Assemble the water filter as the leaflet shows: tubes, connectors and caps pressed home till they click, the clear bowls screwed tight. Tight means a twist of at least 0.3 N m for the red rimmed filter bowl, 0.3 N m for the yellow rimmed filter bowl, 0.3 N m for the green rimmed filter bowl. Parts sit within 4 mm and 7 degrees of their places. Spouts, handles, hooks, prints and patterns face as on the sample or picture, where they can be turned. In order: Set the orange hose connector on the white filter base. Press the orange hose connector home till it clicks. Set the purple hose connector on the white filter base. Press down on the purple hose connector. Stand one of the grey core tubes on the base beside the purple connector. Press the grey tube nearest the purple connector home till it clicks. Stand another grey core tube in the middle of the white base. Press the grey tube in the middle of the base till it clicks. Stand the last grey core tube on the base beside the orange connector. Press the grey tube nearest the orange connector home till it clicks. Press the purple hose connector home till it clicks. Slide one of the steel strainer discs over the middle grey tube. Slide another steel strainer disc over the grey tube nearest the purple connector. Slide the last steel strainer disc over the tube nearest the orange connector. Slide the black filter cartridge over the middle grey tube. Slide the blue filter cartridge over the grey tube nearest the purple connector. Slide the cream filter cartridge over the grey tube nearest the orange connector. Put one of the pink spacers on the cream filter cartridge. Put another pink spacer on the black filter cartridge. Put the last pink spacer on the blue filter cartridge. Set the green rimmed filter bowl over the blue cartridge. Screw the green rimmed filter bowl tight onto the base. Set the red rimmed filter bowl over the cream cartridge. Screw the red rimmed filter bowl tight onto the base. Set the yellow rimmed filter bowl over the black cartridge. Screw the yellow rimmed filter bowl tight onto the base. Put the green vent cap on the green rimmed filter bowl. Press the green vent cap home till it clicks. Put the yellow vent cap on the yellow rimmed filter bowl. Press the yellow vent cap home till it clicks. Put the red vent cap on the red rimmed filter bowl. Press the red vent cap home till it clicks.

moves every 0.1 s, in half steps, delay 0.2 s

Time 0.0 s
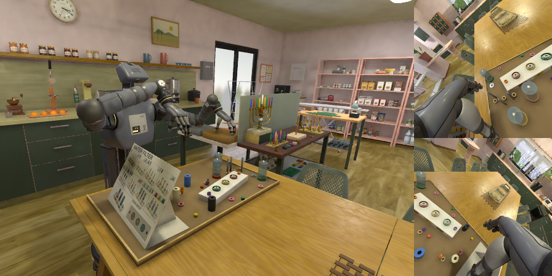C515 R470562497500600500584500446096t515488623i521606624m504606625r487607622l472604602e393534455 L530583592500600500416500554096t515512623i521394624m504394625r488393622l472396602e488581667

hold
R494500494500498500500
R482500485500494500500
R466498470500486500500
R449498455500480500500
R436500440500476500500
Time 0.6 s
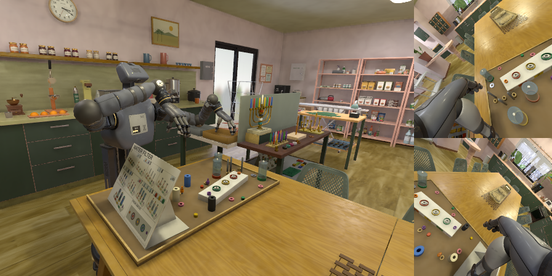C515 R467562495500600500586500449096t515488623i521606624m504606625r487607622l472604602e391535454 L531583592500600500416500554096t515512623i521394624m504394625r488393622l472396602e488581667

R424500432500472500500
R418498428500470500500
R418498426500468500500
R421498429500468500500e384530502
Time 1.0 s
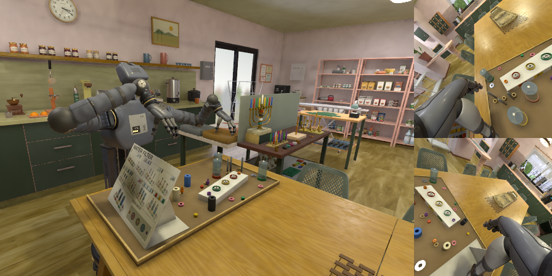C515 R453561482500600500594500466096t515488623i521606624m504606625r487607622l472604602e372541447 L530583592500600500416500554096t515512623i521394624m504394625r488393622l472396602e488581667

R427500433501472502500e399524509
R440498445500476500500e419518512
R455498459500482500500e447514511
R471500472500488500500
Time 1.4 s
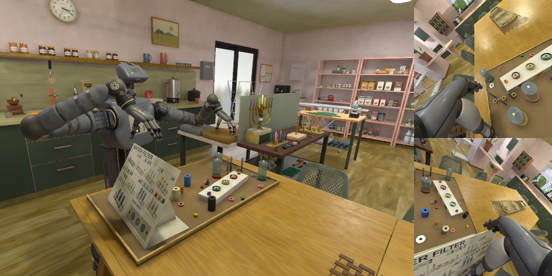C515 R437561467500600500599500487096t515488623i521606624m504606625r487607622l472604602e347548446 L530583592500600500416500554096t515512623i521394624m504394625r488393622l472396602e488581667

R484502485499492503500
R492500495
hold
hold
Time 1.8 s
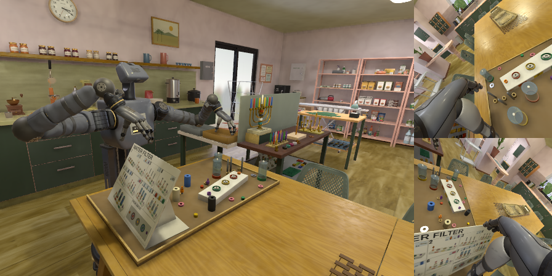C515 R431561462500600500600500496096t515488623i521606624m504606625r487607622l472604602e339551448 L530583592500600500416500554096t515512623i521394624m504394625r488393622l472396602e488581667

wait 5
Lr500502501
Li501500500m501500500r500525500l501510505
Li502500500m502500500r501555484l504540505
Lr502560458l507562484
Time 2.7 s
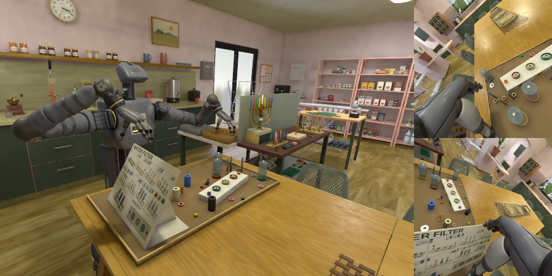C515 R431561462500600500600500496096t515488623i521606624m504606625r487607622l472604602e338551448 L530583592500600500416500554096t515512623i521394624m504394625r488395622l472396602e488581667

Li502500500r502539446l506553458
Lr501514461l503526456
R499500498 Lr501502483l500504472
Ll500500492
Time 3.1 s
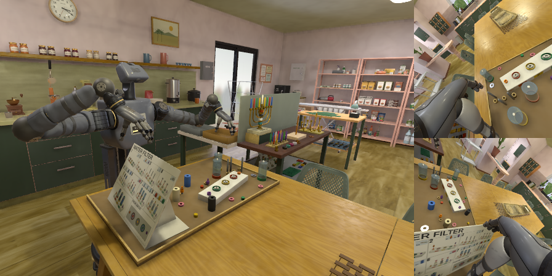C515 R431561462500600500600500496096t515488623i521606624m504606625r487607622l472604602e338551448 L530583592500600500416500554096t515512623i523395624m506394625r489459576l479462578e488581667

L497500499t500495501i500508501m500505500r500500498l501499495
L491506488t500488501i500515501m500512500
L482514475i500514501m500512500
L470522458500502500500t500487500i500511500m500512500
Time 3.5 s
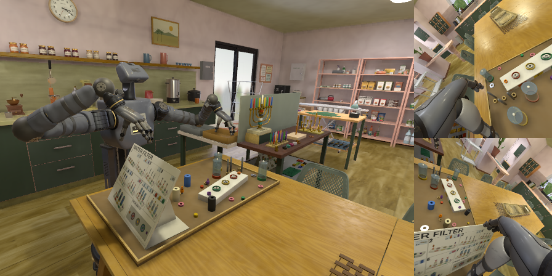C515 R431561462500600500600500496096t515488623i521606624m504606625r487607622l472604602e338551448 L530583592500600500416500554096t515511623i524396625m506395625r490460567l479462562e488581667

R500500500 L460528444500504500500t500487500i500511500m500512500
L451536429500504500500t500486500i500511500m500512500
L445542420500504500500t500487500i500511500m500512500
L442544417500504500500t500488500i500512500m500512500
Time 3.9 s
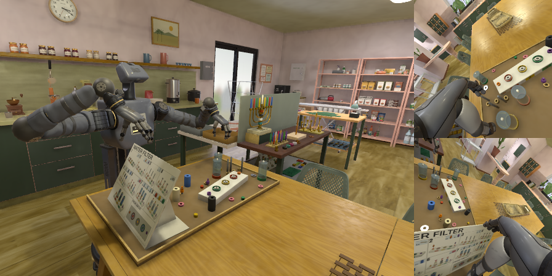C515 R431561462500600500600500496096t515488623i521606624m504606625r487607622l472604602e338551448 L523589582500600500417500555064t515493624i524416626m506413625r490460566l479461559e489585662

L442544417t500490500i500505500m500512500
L442542417500504500500t500492500i500506500m500505500
L442544417t500498500m500505500
L440544418500504500500t500498500
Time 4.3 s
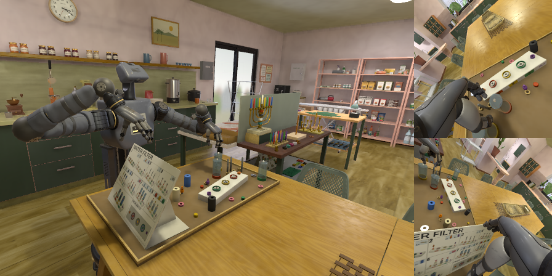C515 R431561462500600500600500496096t515488623i521606624m504606625r487607622l472604602e338551448 L511598564500600500418500557037t515479624i524427626m506427625r490460566l479461559e493592648

L440544418500504500500t500494499i499505499m500505499r500500499
L442544417498504501500t500498500i500501500m501501500r500499500
L442544417498504501500
L442544417500504500500r500500501
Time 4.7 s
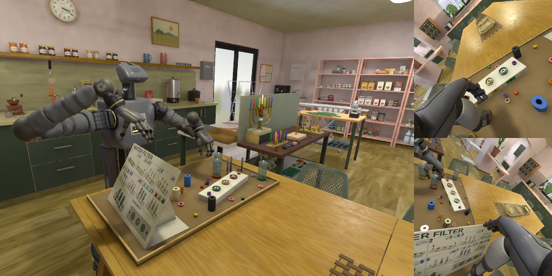C515 R431561462500600500600500496096t515488623i521606624m504606625r487607622l472604602e338551448 L499607546500600500420500560028t515474624i523432625m506432625r490460565l479461559e493600630

L442544417500504500500i500499500
L442544417500504500500t500501500
L443542419500504500500e474516429
L445540424e474512435
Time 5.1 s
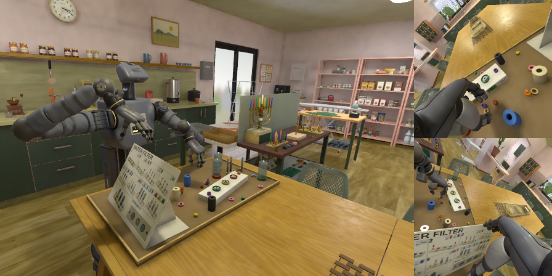C515 R431561462500600500600500496096t515488623i521606624m504606625r487607622l472604602e338551448 L486617528500600500421500562029t515475624i524431626m507431625r490460566l479461559e489606613

L452534432497504499500e482500445
L462528448e494488460
L474520463e496490472
L485512478
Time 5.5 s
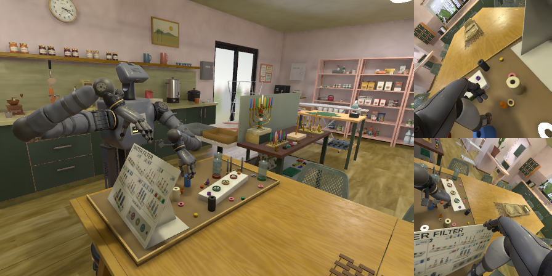C515 R431561462500600500600500496096t515488623i521606624m504606625r487607622l472604602e338551448 L475625512500600500423500564030t515476624i524431626m507431625r490460566l479461559e484608599

L491506488
L496502495
hold
hold
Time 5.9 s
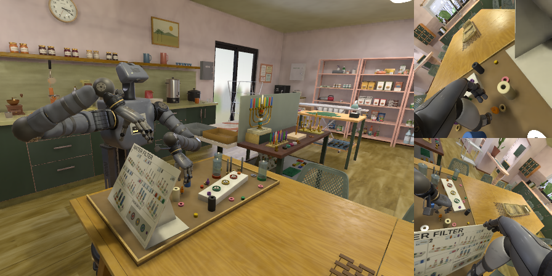C515 R431561462500600500600500496096t515488623i521606624m504606625r487607622l472604602e338551448 L472627508500600500423500564030t515476624i524431626m507431625r490460566l479461559e483607594

hold
L501500502
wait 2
L500502500
L500512500501502502500
L500526500
L501540502
L501546502
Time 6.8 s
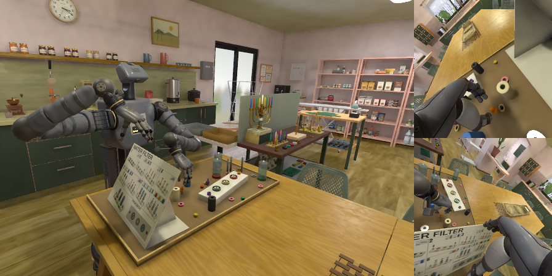C515 R431561462500600500600500496096t515488623i521606624m504606625r487607622l472604602e338551448 L472628507500600500423500564030t515476624i524431626m507431625r490460566l479461559e482607594

L499540503
L498528501t500496500i500505500m500504500
L500516500t500495500m500505500
L500508500i500506500m500505500
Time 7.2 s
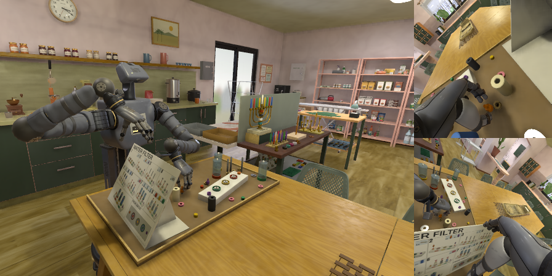C515 R431561462500600500600500496096t515488623i521606624m504606625r487607622l472604602e338551448 L472637508499600500424499565030t515476624i524431626m507431625r490460566l479461559e481611597

L500502500t500496500i500506500m500505500
Lt500496500i500506500m500505500
Lt500496500i500506500m500505500
Lt500496500i500506500m500506500
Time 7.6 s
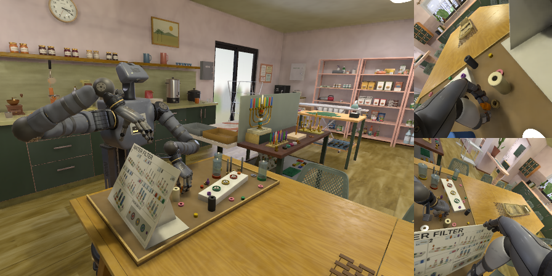C515 R431561462500600500600500496096t515488623i521606624m504606625r487607622l472604602e338551448 L472640508499600500424499565020t515471624i524436626m507436625r490460566l479461559e480612598

Lt500501500i500501500m500506500
Lt500498499i500503499m499501499
L500498500t501493498i499504498m499501498r500500499
L500486500t501487497i499506498m499502498r500500497l500500498
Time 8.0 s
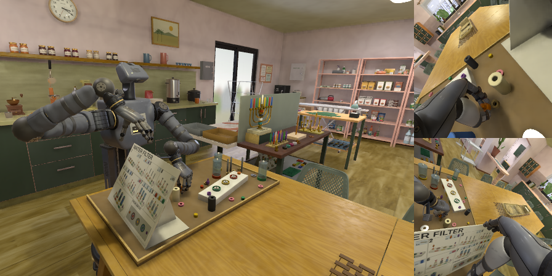C515 R431561462500600500600500496096t515488623i521606624m504606625r487607622l472604602e338551448 L472639508499600500424500565012t515469625i524442626m507442626r490460566l479461559e480611598

L500470500t501489498i499505499
L503450503t501491498r500500497l501500497e515476488
L514438508i499506498m500504499r500500497
L535444521500498500500l501499498
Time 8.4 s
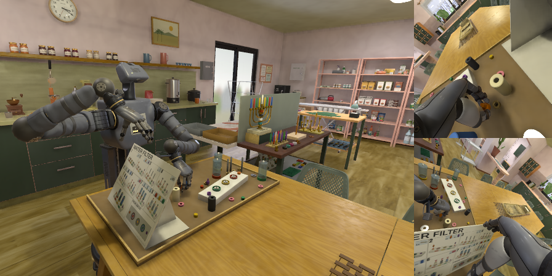C515 R431561462500600500600500496096t515488623i521606624m504606625r487607622l472604602e338551448 L472636508499600500424500565011t515467624i524442626m506442625r490460564l479461558e481611597

L559458534m500504498r500500497l500500498
L580474545500496500500
L592488554500496500500t501491497r500499497l500500498
L597496556500496500500t501490497r500499497l500499498
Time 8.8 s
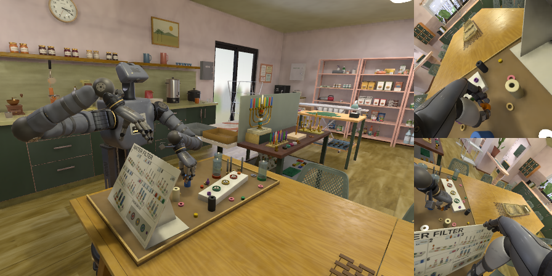C515 R431561461500600500600500496096t515488623i521606624m504606625r487607622l472604602e338551448 L479625512500600500423500564011t515468625i524443626m506442625r490460561l479460555e486605599

L597496556500496500500i498506498l500499498e526480571
L597494556502494499500t501489497r500499498l500499498
L597494556500494500500i498507498
L597494556500496500500t502489497r500499499l500499499
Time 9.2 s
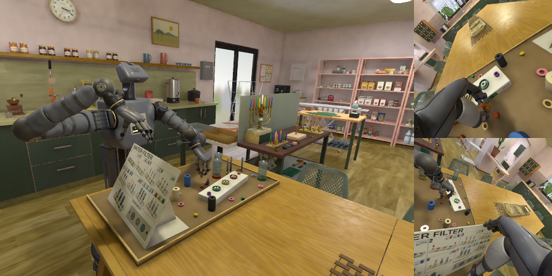C515 R431561462500600500600500496096t515488623i521606624m504606625r487607622l472604602e338551448 L499623523499600500421500562010t515468624i524443626m506442625r490459558l478460553e491602614

L597494556500496500500m500505498r499499499l500499499
L596494554500494500500t502488496i499507497
L596494554r500498499
L597494556499496498500e508474540
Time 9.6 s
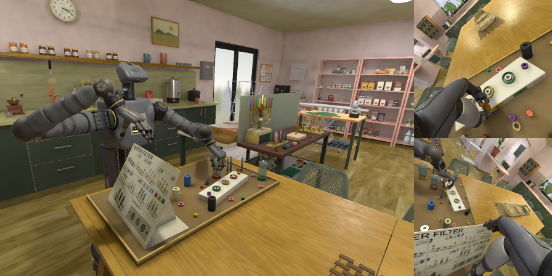C515 R431561462500600500600500496096t515488623i521606624m504606625r487607622l472604602e338551448 L520622535499600500419499559010t515468624i524443626m506442625r490458556l478459551e494598627

L597494556499496498500
L589498551500496500500
L575502543500496500500
L551512530
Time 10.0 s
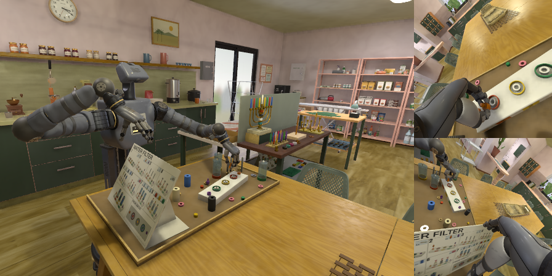C515 R431561462500600500600500496096t515488623i521606624m504606625r487607622l472604602e338551448 L538621546499600500417499556010t515467624i524443626m506442625r490457556l478458551e496593635

L527520516
L509520507
L503514501
L500508500
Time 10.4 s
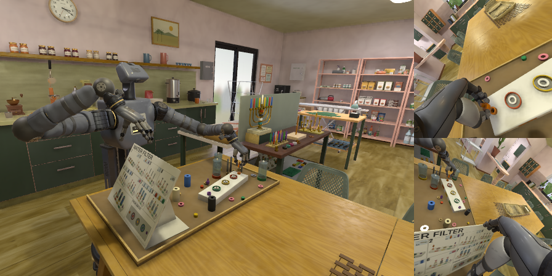C515 R431561462500600500600500496096t515488623i521606624m504606625r487607622l472604602e338551448 L552623554499600500416499555010t515467624i524443626m506442625r490457556l478458551e496592637

L499502498500498500500
L500500500
hold
hold
